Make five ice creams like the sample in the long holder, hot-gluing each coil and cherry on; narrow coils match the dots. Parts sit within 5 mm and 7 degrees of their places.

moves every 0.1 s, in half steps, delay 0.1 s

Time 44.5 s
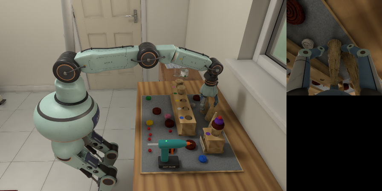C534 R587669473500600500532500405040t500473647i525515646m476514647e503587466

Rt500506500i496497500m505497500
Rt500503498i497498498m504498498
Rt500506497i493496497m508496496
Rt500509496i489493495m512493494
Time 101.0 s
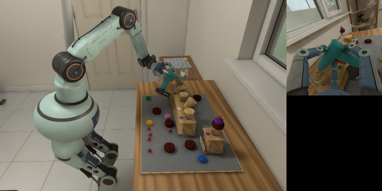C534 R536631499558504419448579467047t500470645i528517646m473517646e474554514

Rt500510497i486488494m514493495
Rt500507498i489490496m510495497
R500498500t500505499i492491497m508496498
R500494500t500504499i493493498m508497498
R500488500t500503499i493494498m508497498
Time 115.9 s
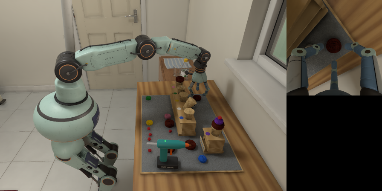C534 R584667508506600501595494532063t500460647i535520646m466520647e500583483

hold
hold
R500508500
R502518500
R502532500
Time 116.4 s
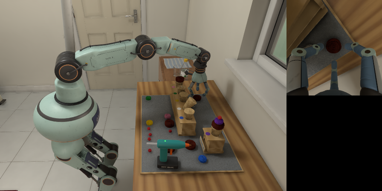C534 R584668508506600501594494532063t500460647i535520646m466520647e500584483

R500540500
R500532500
R500520500t500505500i496498500m504498500
hold
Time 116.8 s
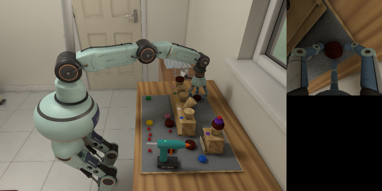C534 R585675508506600501594494532063t500460647i535520646m466520647e500589484

R500502500t500505500m504497500
Rt500505500i496498500m504497500
Rt500505500m504498500
Rt500505500i496498500m504498500
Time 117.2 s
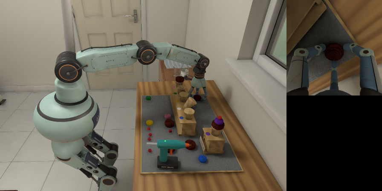C534 R584676508506600501594494532053t500466647i530518646m470517647e500590484

Rt500502499i498499499m503498499
Rt500505498i493496498m507495497
Rt500508497i489493497m511493496
Rt500509497
R500498500i490494497
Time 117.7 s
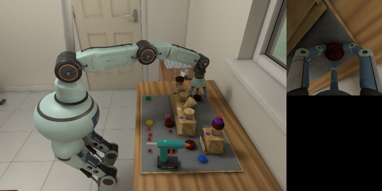C534 R584676508506600501594494532049t500468646i529517646m472516646e500590484

R500486500
R498466498500502500500
R486432492502508498500
R474400486502514498500
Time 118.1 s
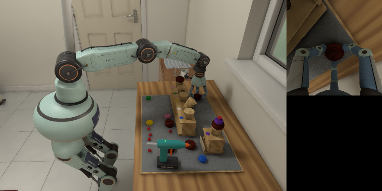C534 R584673508506600501595494532049t500469646i529517646m472516646e500587483

R458384478500518498500
R444390472500522498500
R432396466500524498500
R422406462500524500500
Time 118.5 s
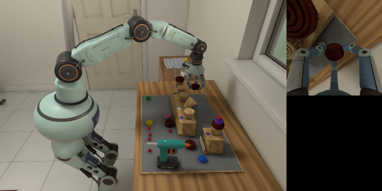C534 R576650503509600501598491519049t500469646i529517646m472516646e492556480

R414434458500524502500
R418466458500522504500
R442496470498514506500
R472518486498508506500
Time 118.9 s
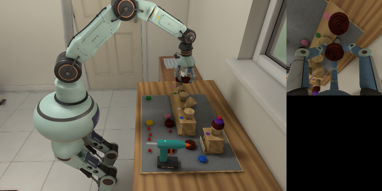C534 R558635494510600500600490501049t500469646i529517646m472516646e478533474

R492518496
R498506500500500504500
R500500500
hold
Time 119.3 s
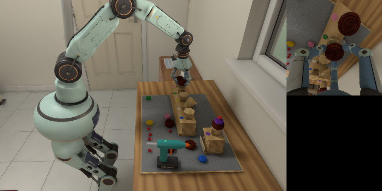C534 R554638492507600499600493498049t500469646i529517646m472516646e477532473

hold
hold
R498506502
R498514502
R498522502
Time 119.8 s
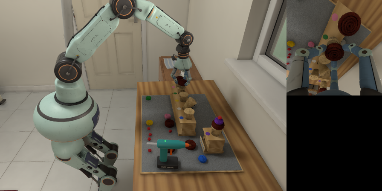C534 R554638492506600499600494498049t500469646i529517646m472516646e478533473

R498528502
R500522502
R500510500t500506499i492495498m508495498
Rt500502499i497498499m503498499
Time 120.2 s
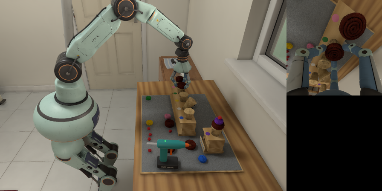C534 R554643493506600499600494498049t500469646i529517646m472516646e479534474

R500502500t500499500i501501500m499501500
Rt500497500i503502500m497502500
Rt500495500i504502500m496502500
Rt500493500i505502500m495503500
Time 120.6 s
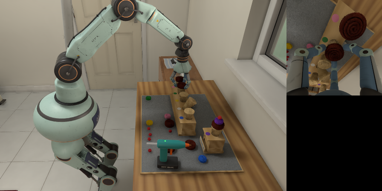C534 R554643493506600499600494498054t500466646i531518646m470517646e479534474

Rt500496500i503501500m497502500
hold
R500498500
R500488500
R500472498t500498500i502501500m498501500
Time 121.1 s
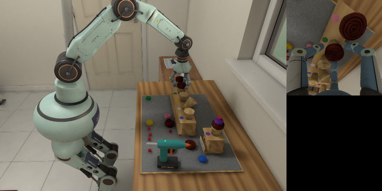C534 R554643493506600499600494498062t500461646i534519646m466520646e479535474

R506446484498500504500
R514426466498500510500
R524442434496500520500
R534470404496502530500
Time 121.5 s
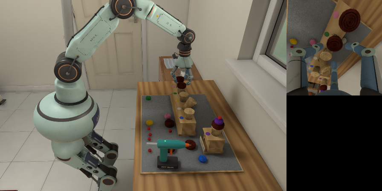C534 R555632489503600499600497498066t500459646i535520646m465520646e477532472

R536500396498502536500
R534518402500502536500
R528536414502500530500
R524546424502500524500
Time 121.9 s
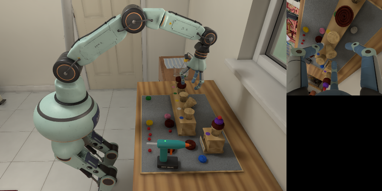C534 R562630468479598497598521497066t500459646i536520646m465520646e491549464

R516544448502500516500
R508534472502500508500
R502518490500500504500
hold
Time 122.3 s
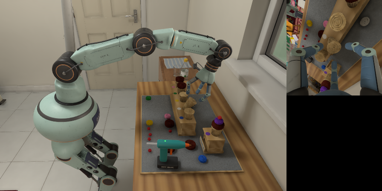C534 R565638457466594499594533498066t500459646i536520646m465520646e500569458

R500500500
hold
hold
R498508500
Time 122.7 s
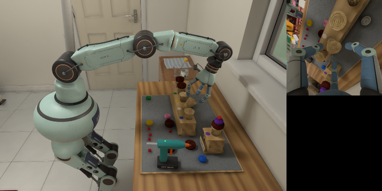C534 R565639456466594499594534498066t500459646i536520646m465520646e500571458

R494516500
R486528500
R482538498
R486532498
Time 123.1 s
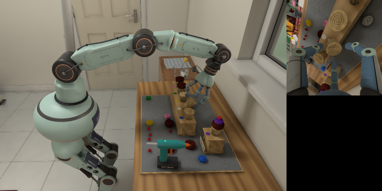C534 R563642456466594499594534498066t500459646i536520646m465520646e500568458

R492518500t500504500i496498500m504498500
R496508500
Rt500504500i496498500m504498500
Rt500504500i496498500m504498500
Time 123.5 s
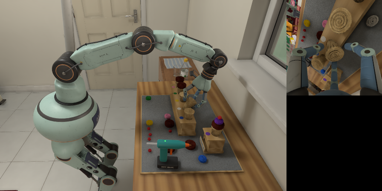C534 R561647456466594499594534498061t500462646i533519646m467519646e499566458

Rt500504500i496498500m504498500
Rt500504500i496498500m504497500
Rt500504500i496498500m504497500
Rt500504500i496498500m504498500
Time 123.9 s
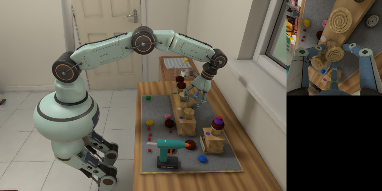C534 R561647456466594499594534498051t500467646i529517646m471517646e499566458

Rt500504500i496498500m504498500
Rt500504500i501500500m500501500
Rt500502500i497498499m504498499
Rt500505498i492495497m508495497
Rt500508497i487493495m512492495
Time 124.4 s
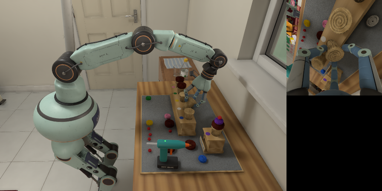C534 R561647456466594499594534498045t500471647i527516647m474516647e499566458

Ri488494496m511493496
Rm511494496
R502498500
R504494500
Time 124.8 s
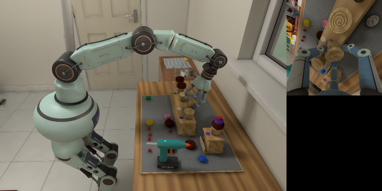C534 R561647456466594499594534498043t500471646i526515646m474514646e499566458

R504490500500500494500
R502486500500500488500
R494482498500500478500
R484482496502500468500
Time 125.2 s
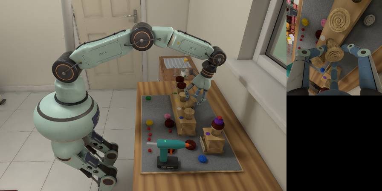C534 R562645456472596499596528498043t500471646i526515646m474514646e497562458

R478482496502500462500
R474484496502500458500
R470486496500500456500
R468488498500500458500
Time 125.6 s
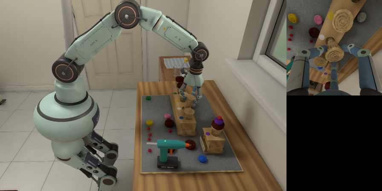C534 R558642455501600500600499498043t500471646i526515646m474514646e484539457

R474492500502500468500
R484496498500500480500
R494498498500500492500
R498500500500500498500i490494497m512495496
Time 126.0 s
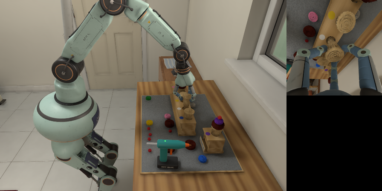C534 R554640455522597501597478498043t500471646i526515646m474514646e472526457

hold
hold
hold
R500506502
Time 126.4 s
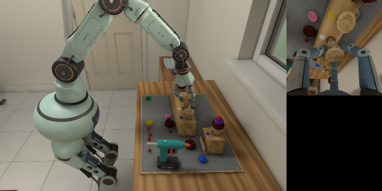C534 R554640455523597501597477498043t500471646i527515646m475515646e472525457

R500514502
R500524500
R502532500
R502536502
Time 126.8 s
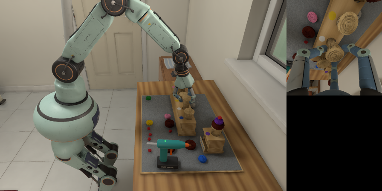C534 R554644455523597501597477498043t500471646i527515646m475515646e473527457

R500530502
R500520500i488495496m510495496
R500512500t500506498i491497498m508496498
Rt500502499i497499499m503499499
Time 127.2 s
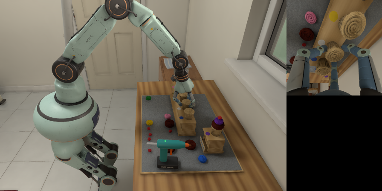C534 R554650455523597501597477498043t500471646i526515646m475515646e476530457

R498502500t500499500i501500500m499500500
Rt500496500i503501500m498501500
Rt500495500i504502500m496502500
R502502500t500492500i506503500m494504500
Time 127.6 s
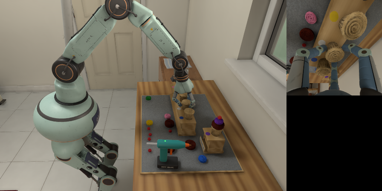C534 R554650455523597501597477498048t500469646i529516646m473516646e476530457

Rt500495500i504502500m495503500
hold
hold
hold
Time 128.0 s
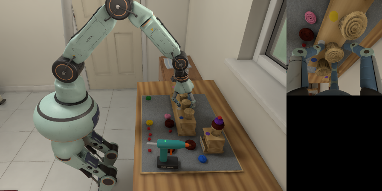C534 R554650455523597501597477498059t500463646i533519646m468519646e477530457

hold
hold
hold
hold
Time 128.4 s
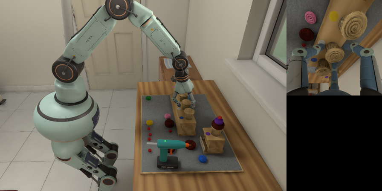C534 R554650455523597501597477498059t500463646i533519646m467519646e477530457

hold
hold
hold
hold
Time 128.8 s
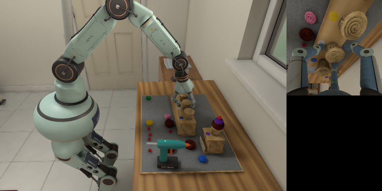C534 R554650455523597501597477498059t500463646i533519646m467519646e477530457

hold
hold
hold
hold
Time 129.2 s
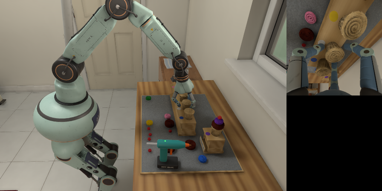C534 R554650455523597501597477498059t500463646i533519646m467519646e477530457

R498488500
R496474498t500496500i503502500m497502500
R488452488494494504500
R478438476486484510500
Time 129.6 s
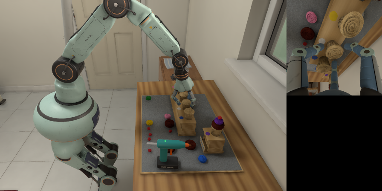C534 R553646455522597500597478499063t500461646i534519646m466520646e475528457

R466450454472472520500
R456476434460460532500
R456496430454458540500
R460506434452458542500
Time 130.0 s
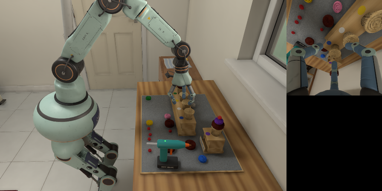C534 R545637443507598481597498525066t500459646i536520646m465521646e470524457

R464512442452460544500
R464516444450460546500
R468518448448462546500
R470518450450464546500
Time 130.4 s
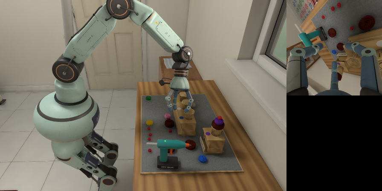C534 R536639429488583446579540546066t500459646i536520646m465521646e477530460

R470520450450466548500
R468520450448468548500
R468524450448468550500
R468526446450468550500
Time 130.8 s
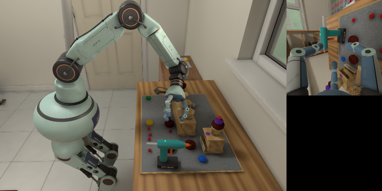C534 R529642417482551416546580538066t500459646i536520646m465521646e486541464

R468530440452470550500
R468534436454474548500
R476530448464482536500
R486520466478490522500
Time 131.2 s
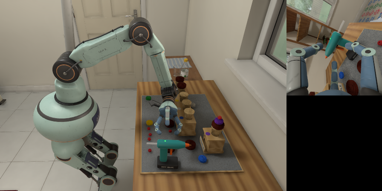C534 R523648403489513401507599512066t500459646i536520646m465521646e496558463

R494510484490494510500
R498504496
R498500500500500500500
R500500500
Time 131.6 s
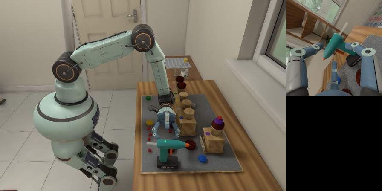C534 R522650400492505400500600505066t500459646i536520646m465521646e498565461

hold
hold
hold
R498504488
R496506474500502500500
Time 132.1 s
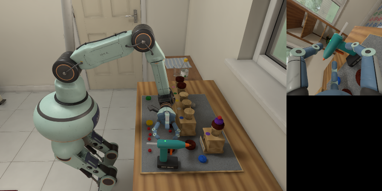C534 R522650400492505400500600505066t500459646i536520646m465521646e498565461

R494510454
R494510440
R494508450
R496504470t500504500i496498500m504497500
